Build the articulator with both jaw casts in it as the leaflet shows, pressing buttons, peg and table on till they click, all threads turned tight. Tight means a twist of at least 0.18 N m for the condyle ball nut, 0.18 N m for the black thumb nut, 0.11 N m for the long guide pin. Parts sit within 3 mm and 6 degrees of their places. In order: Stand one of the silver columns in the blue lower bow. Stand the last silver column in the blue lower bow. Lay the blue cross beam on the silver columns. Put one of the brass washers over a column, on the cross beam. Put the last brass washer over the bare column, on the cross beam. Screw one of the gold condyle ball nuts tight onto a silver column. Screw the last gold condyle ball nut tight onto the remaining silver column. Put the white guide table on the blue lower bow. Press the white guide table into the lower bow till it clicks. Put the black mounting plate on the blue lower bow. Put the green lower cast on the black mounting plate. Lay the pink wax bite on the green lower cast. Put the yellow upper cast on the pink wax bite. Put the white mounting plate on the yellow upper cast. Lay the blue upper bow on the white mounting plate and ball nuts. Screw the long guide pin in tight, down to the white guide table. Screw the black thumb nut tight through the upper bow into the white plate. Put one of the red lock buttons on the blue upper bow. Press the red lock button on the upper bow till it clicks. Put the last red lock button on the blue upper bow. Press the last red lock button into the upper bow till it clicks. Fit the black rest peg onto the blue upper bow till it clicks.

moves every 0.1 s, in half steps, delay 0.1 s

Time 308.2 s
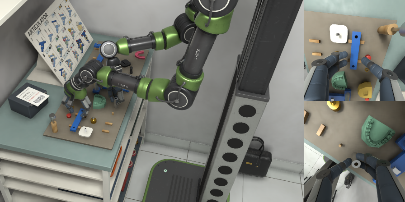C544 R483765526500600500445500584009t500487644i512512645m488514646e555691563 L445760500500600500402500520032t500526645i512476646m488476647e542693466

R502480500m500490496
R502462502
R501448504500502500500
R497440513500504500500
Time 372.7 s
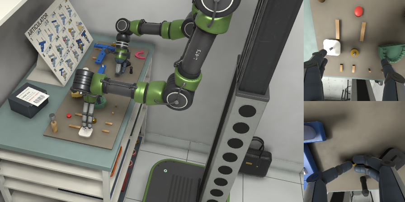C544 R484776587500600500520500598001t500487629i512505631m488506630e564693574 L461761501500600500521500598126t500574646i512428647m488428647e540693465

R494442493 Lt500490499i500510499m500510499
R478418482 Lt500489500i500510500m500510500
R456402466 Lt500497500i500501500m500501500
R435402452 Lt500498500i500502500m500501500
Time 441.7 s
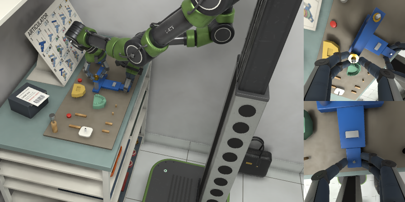C544 R493771556480598504521500598028t500477645i512522646m488522645e591693569 L459752550500600500597500523020t500519645i512480647m488484646e508675496

L502498500502352500500
L502498498502346500500
L502498498502342500500
L502498498502342500500t500499499
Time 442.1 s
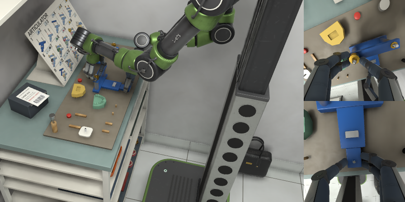C544 R493771556480598504521500598028t500477645i512522646m488522645e591693569 L458752551500600499552501586022t500521645i512480647m488483646e517683487

L502496500504344499500
L502496500504352501500
L500496502505364503500t500501500i500504500m500501501
L500496502503400504500t500499500i500502500m500499501
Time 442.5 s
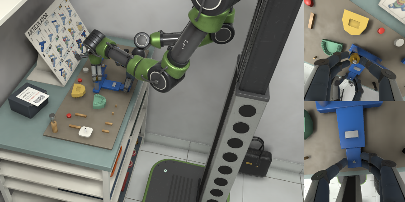C544 R493771556480598504521500598028t500477645i512522646m488522645e591693569 L458752550501600499470502596022t500521645i512480647m488483646e529689480

L500498502502444502500t500495499i500504499m500502500
L502498502502512502500t500490498i500506498m500506498
L502500500500570500500t500491497i500507497m500507497
L504500499500614500500t500495499i500505499m500505499
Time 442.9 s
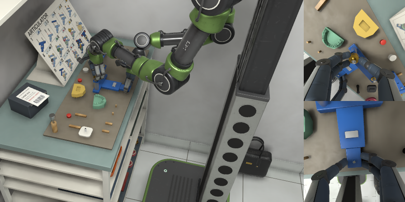C544 R493771556480598504521500598028t500477645i512522646m488522645e591693569 L458752551500600500447500585016t500518644i512484646m488484646e533690479

L504500499500638500500t500495499m500505499
L504500499502650500500t500493498
L504498501504656499500t500491497i500506498m500505499
L502496502504658497500t500491497i500507498
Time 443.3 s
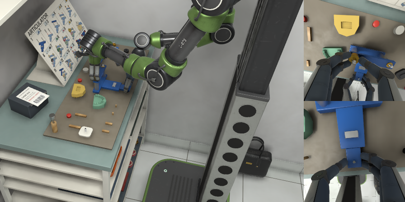C544 R493771556480598504521500598028t500477645i512522646m488522645e591693569 L459753550500600498517502599016t500518645i512484646m488486646e526688482

L502496500504660497500
L500496500502658498500t500491497i500510497
L500496502502658498500
L502494502499626496500t500496499i500505499m500501500
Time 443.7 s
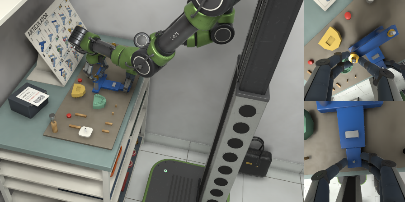C544 R493771556480598504521500598028t500477645i512522646m488522645e591693569 L459753550499600500586501551015t500517644i512482647m488487646e514681490

L504494499499582496500t500499500i500499500
L504494501500510498500t500502500i500498500m500499500
L502496502500440500500t500503500i500498500m500497500
L502496502500386500500
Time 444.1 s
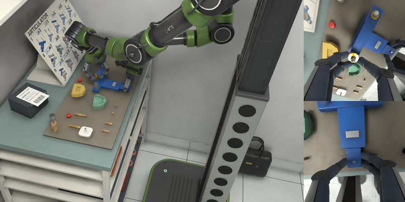C544 R493771556480598504521500598028t500477645i512522646m488522645e591693569 L459752550500600500599500516017t500518645i512479647m488488646e508674497

L500496500500358500500
L502498500500346498500
L502498500502344498500
L502498500502342500500
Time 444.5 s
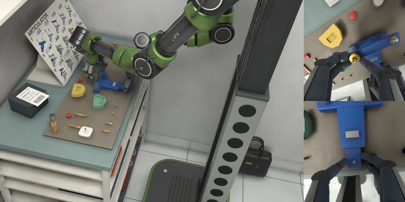C544 R493771556480598504521500598028t500477645i512522646m488522645e591693569 L458752551500600499562501579021t500521645i512479647m488486645e516682489

L502498500502344502500i500500499
L500498498502348502500t500498499
L500496500502354502500
L500496500505376503500t500501500i500501500m500498501
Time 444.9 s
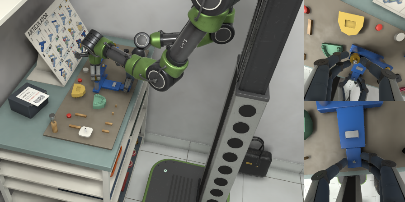C544 R493771556480598504521500598028t500477645i512522646m488522645e591693569 L458752550501600498482502598022t500521645i512479647m488486645e528688481

L500496502505414503500t500496499i500504499m500501500
L500496502505452503500t500493498i500507498m500506498
Lt500492498i500507498
Lt500497500i500502500m500504499
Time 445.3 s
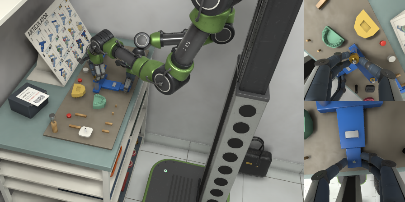C544 R493771556480598504521500598028t500477645i512522646m488522645e591693569 L458752551500600501440500580017t500519644i512483645m488485646e533690479

Lm500504499
Lt500498500i500501500m500505499
Lt500496499i500503499m500506498
hold
L502500500500518500500t500495498i500504499m500508498
L504500499498558498500
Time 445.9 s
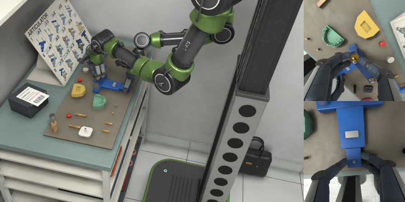C544 R493771556480598504521500598028t500477645i512522646m488522645e591693569 L458752551500600501438499579016t500518644i512484645m488485646e533690479

L504500499498596498500m500507498
L504502499500628500500t500495499m500506498
L504502499502638500500t500494498i500504499
L500500500504620501500t500492498i500506498
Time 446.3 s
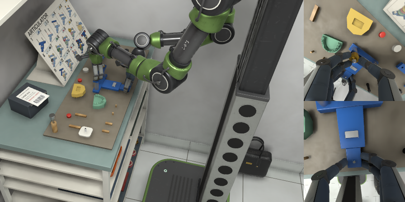C544 R493771556480598504521500598028t500477645i512522646m488522645e591693569 L459752551501600499474502597015t500518644i512484646m488488646e530689480

L498498500504592499500t500491497i500509497
L500498500504570499500
L502498500502558500500
L502498500500554500500m500502500
